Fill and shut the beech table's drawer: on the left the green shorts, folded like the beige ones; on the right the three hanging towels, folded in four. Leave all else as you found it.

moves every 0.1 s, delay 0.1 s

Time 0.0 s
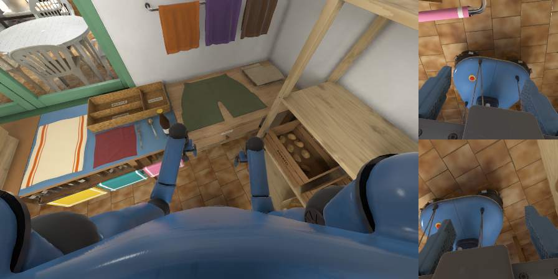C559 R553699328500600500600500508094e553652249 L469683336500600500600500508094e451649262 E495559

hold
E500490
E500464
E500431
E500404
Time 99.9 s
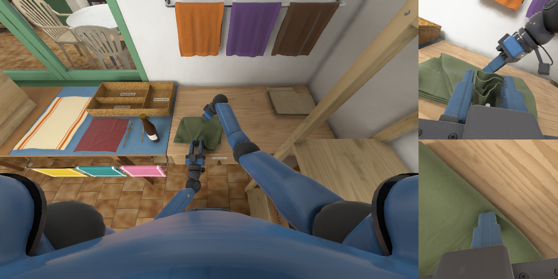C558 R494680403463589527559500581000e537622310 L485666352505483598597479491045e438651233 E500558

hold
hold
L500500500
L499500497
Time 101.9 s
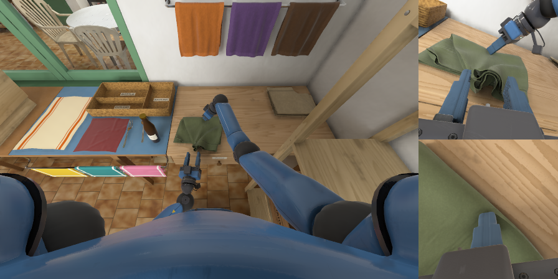C558 R494680403463589527559500581000e537622310 L482665333510503599597479491046e421644219 E500558

hold
R500501499
R501496499499501500500
R502490498500503500500
R502480497500504500500
R502473494500504500500 L500499500
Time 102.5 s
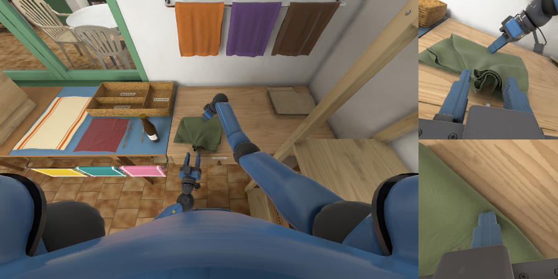C558 R495679403464589527560500580000e537623309 L482665333510503599597479491046e421644219 E500558

R503472492500505500500
R504475490500506500500
R504484487499507500500
R505492484499508500500
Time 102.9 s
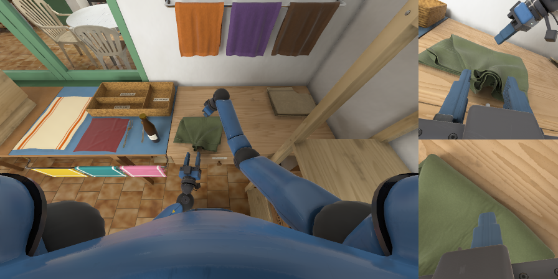C558 R496666399466589531567500574000e538627305 L482665333510503599597479491046e421644219 E500558

R506497480499509499500
R507498476499509499500
R507499471500509500500
R507500467500509500500
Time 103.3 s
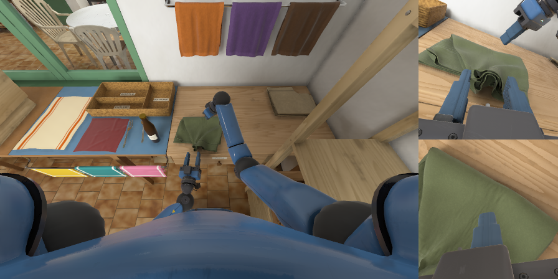C558 R499664391471590534576500565000e538633297 L482665333510503599597479491046e421644219 E500558

R507500465499509499500
R507499465499509499500
R506500466499509500500
R506500467499510500500
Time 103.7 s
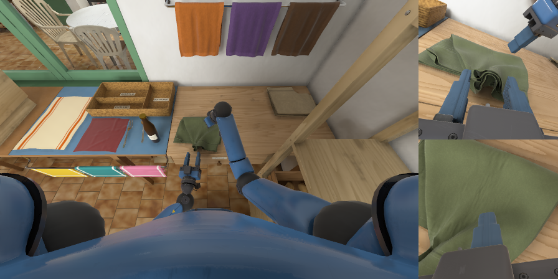C558 R502664375477590537584500553000e540642284 L482665333510503599597479491046e421644219 E500558

R505500469499509499500
R504502472499508499500
R503508474498507500500
R502516475498506500500
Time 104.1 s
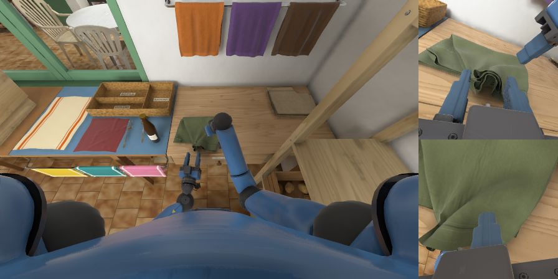C558 R504664362483590539591500541000e542647273 L482665333510503599597479491046e421644219 E500558

R502523479499506499500
R501527484499505499500
R501527491
R500523498500501500500
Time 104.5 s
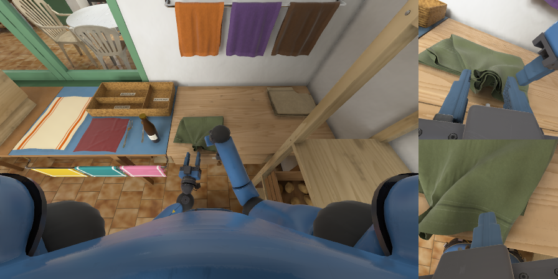C558 R505671353487591539594500533000e545650263 L482665333510503599597479491046e421644219 E500558

R500517500
R500511500
R500506500
hold
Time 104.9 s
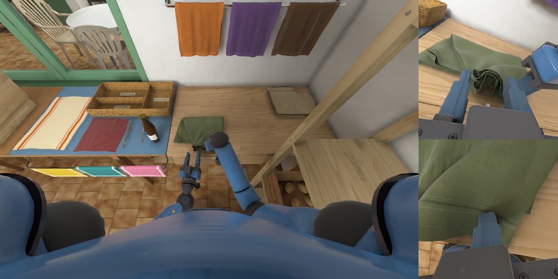C558 R505681352487591539595500532000e547650260 L482665333510503599597479491046e421644219 E500558

hold
hold
R502502500
R504502499
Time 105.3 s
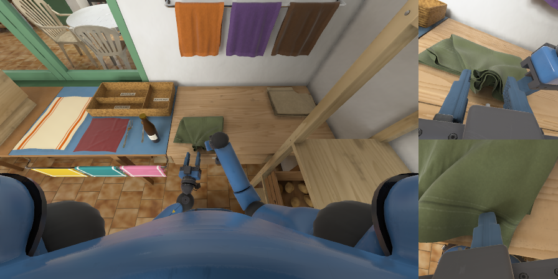C558 R505681352487591539595500532000e547650261 L482665333510503599597479491046e421644219 E500558

R507502499
R509502499
R511502499
R513502499
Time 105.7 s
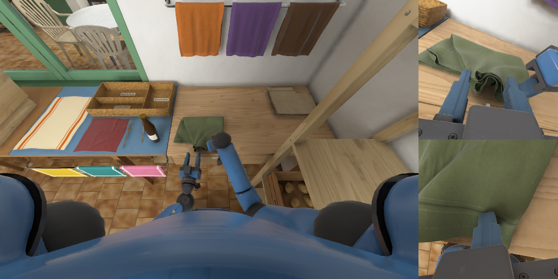C558 R507681352487591539595500532000e548651260 L482665333510503599597479491046e421644219 E500558

R514502499
R513502499
R513502499
R513502499
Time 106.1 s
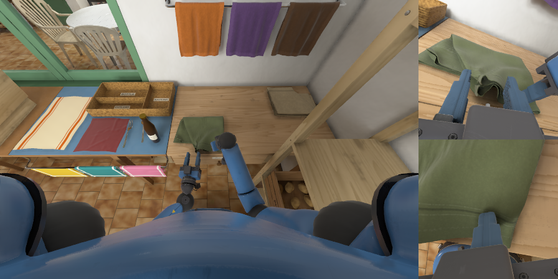C558 R513681351487591539595500532000e549651258 L482665333510503599597479491046e421644219 E500558

R512502499
R511502499 L500500500
R509501499
R506501500
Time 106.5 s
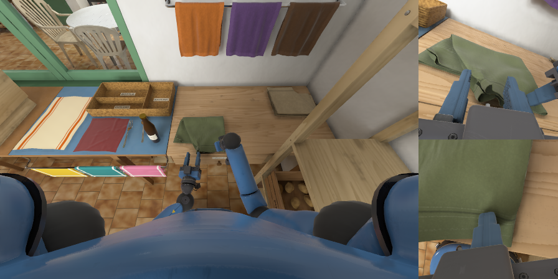C558 R517681351487591539595500532000e551651256 L482665333510503599597479491046e421644219 E500558

R503502500
hold
hold
R502499500 L502501500498500502500
R502496500500501500510 L505503499497501503503
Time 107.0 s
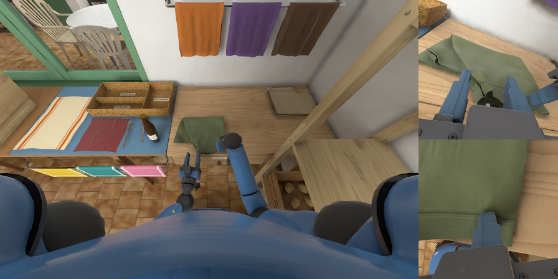C558 R518681351487591539595500532000e551651256 L482665333510503599597479491046e421644219 E500558

R503491500501502500507 L508505498496501503500
R503487500501502500509 L510507497495502504504
R504484501501502501500 L512510496494503506500
R506482502502503501503 L514513496493503506506
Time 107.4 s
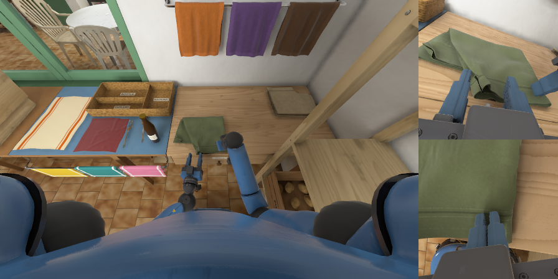C558 R519678351488591540595500530010e551651256 L485667332512510599598483490046e421645221 E500558

R507482503502503500500 L514514496492503506500
R507482503502503500513 L515515496492503507500
R507482504502503501500 L515516496492502507500
R508482504502503501518 L515517496492502506504
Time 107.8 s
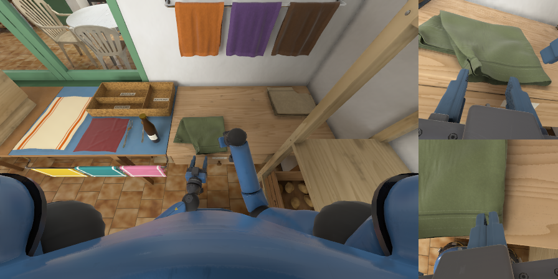C558 R522670352489589543597500526004e551651257 L491673330514522597599492487052e421646225 E500558

R509482504502503500500 L515518496492503506500
R509482504502503500508 L516518496492503505500
R510482505503504501500 L516519497491501503500
R511481506504504501508 L517521498490500502500
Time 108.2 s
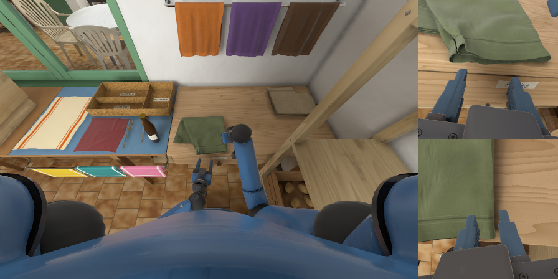C558 R526662353490588547598500521030e550651260 L498681328515535593599499484056e424648229 E500558

R513481508504504500500 L518523500490500502500
R514482510504505500508 L518524501491500502503
R515482510504505501500 L519525502491500501500
R516482511504505501506 L519526503491500501504
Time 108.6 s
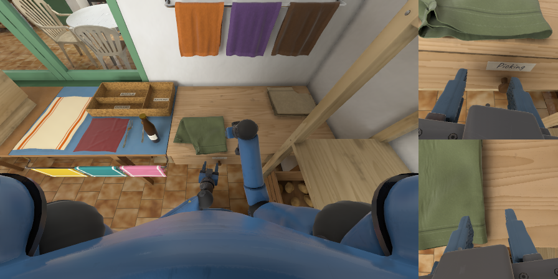C558 R532654357493585552599500514046e551650263 L505691328514548587599500484056e431650235 E500558

R515483511504504500500 L517524503491500501500
R514486509503503500503 L515522502492500501500
R510489507502503500500 L512517502494500501500
R507492505502502500500 L509511501496501501500
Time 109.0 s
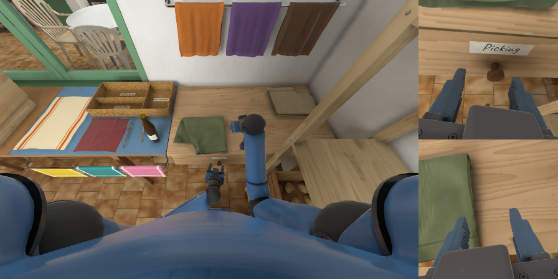C558 R538647361495582557600500509055e551649267 L512701329513558581599500484060e439652241 E500558

L504506501
R501499501
hold
hold
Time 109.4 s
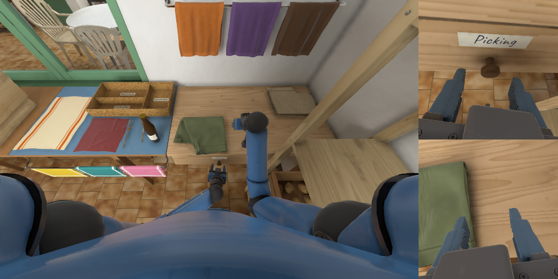C558 R540644363496581559600500507055e551649268 L515706330513562578599500484060e442652242 E500558

L500501502
L501503505
L502506508
L502508510
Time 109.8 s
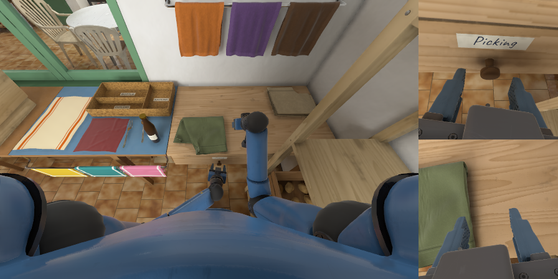C558 R540644363496581559600500507055e551649268 L516707332513562578599500484060e443652243 E500558

L502509511
L503508510
L502506508
L501504506
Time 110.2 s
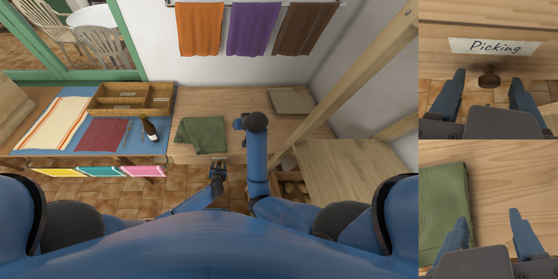C558 R540644363496581559600500507055e551649268 L517710336513562578599500484060e447652245 E500558

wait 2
L500500500
hold
L500500500500500500493
hold
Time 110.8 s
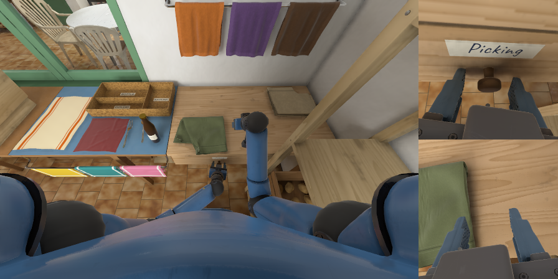C558 R540644363496581559600500507055e551649268 L517711337513562578599500484060e448652246 E500558

hold
hold
L500499500500500500493
hold
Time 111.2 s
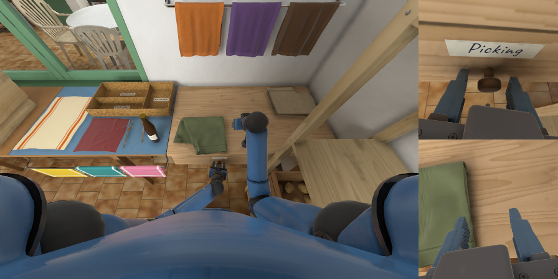C558 R540644363496581559600500507055e551649268 L517711337513562578599500484046e448652246 E500558

L500500500500500500493
hold
L500500500500500500493
hold
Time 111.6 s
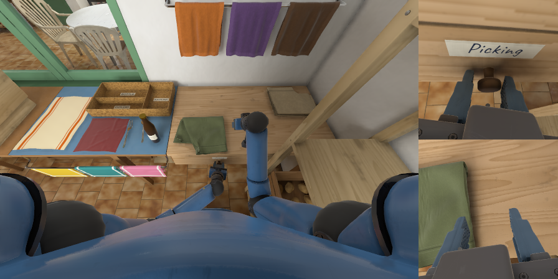C558 R540644363496581559600500507055e551649268 L517711337513562578599500484032e448652246 E500558

L500500500500500500493
hold
hold
hold
L499500500500499500493
L499500500500499500504
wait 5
B495500500
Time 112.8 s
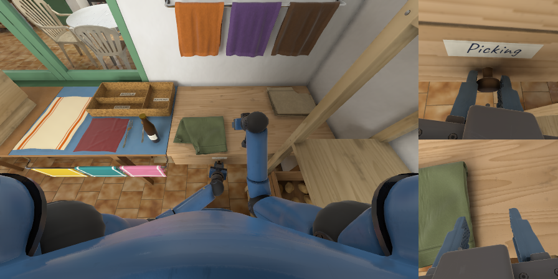C558 R540644363496581559600500507055e551649268 L517711337513562578599500483029e448652246 E500558

B483500500
B468500500
R500496494 B456500500
B452500501
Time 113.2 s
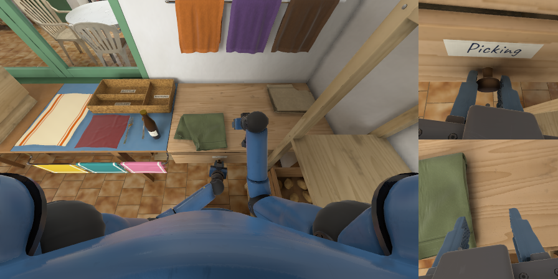C558 R540645362496581558600500507055e551649268 L518711337513561578599500483029e449652246 E500558

B457500501
B470500500
B487500500
hold
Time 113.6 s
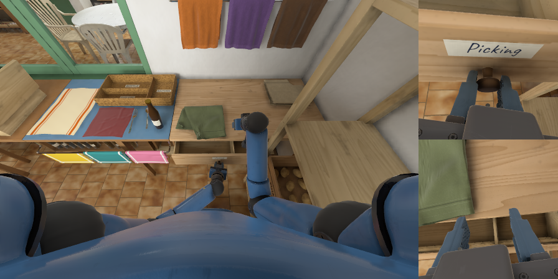C557 R540644364496580559600500507055e551649271 L517712339513561578599500483029e448652249 E500558

B503500501
B500500500
B497500500
B495500500
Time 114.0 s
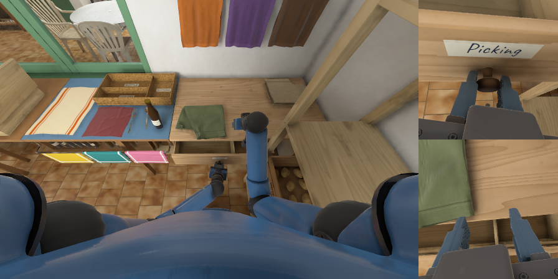C558 R540645362496581559600500507055e551649268 L517711337513562578599500483029e448652245 E500558

B494500500
B493500500
B493500500
B493500500
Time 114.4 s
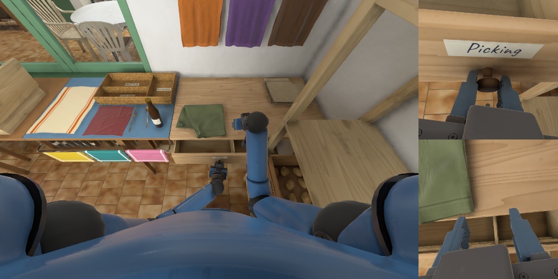C558 R540645362496581559600500507055e551649268 L517711338513561578599500483029e448652246 E500558

B492500500
B491500500
B491500500
B491500500
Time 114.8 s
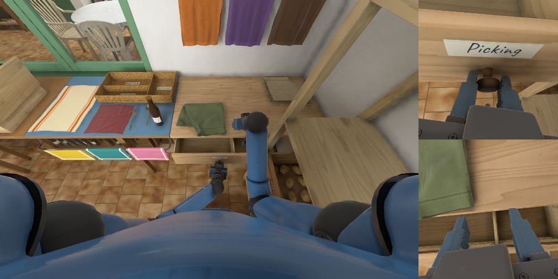C558 R540645363496581559600500507055e551649268 L517711338513561578599500483029e448652246 E500558

B490500500
B490500500
B490500500
B489500501
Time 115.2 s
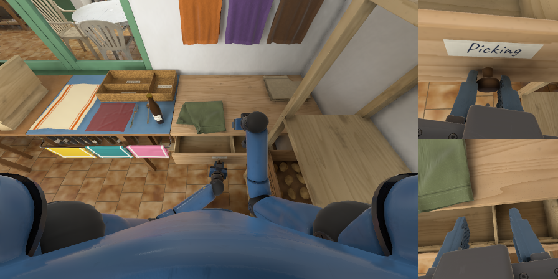C558 R540644363496581559600500507055e551649268 L517711338513561578599500483029e448652247 E500558

B489500501
B489500500
B490500500
B490500500
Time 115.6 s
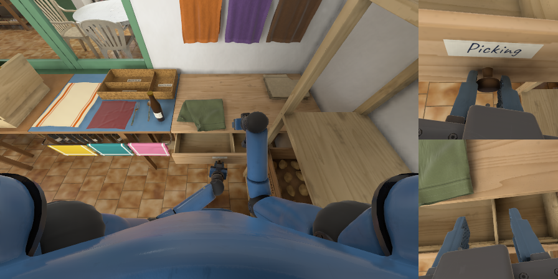C558 R540644363496581559600500507055e551649269 L518711338513561578599500483029e448652247 E500558

B490500500
B490500500
B491500500
B491500500
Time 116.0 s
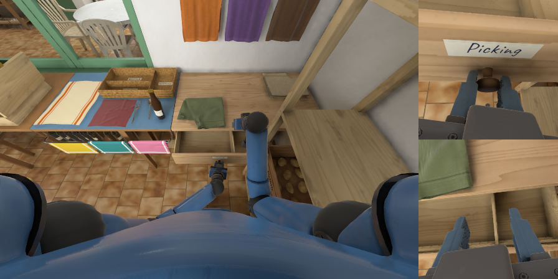C558 R540644363496581559600500507055e551649268 L518711338513561578599500483029e448652247 E500558

B491500500
B492500500
B493500500
B494500500
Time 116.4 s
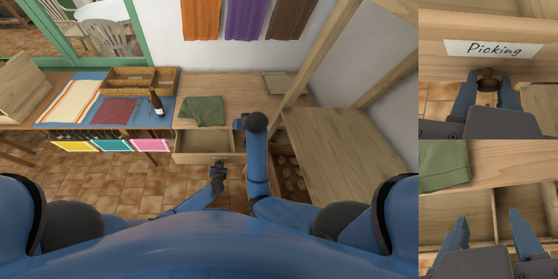C558 R540644363496581559600500507055e551649268 L518711338513561578599500483029e448652247 E500558

B495500501
B495500501
B496500500
B497500500
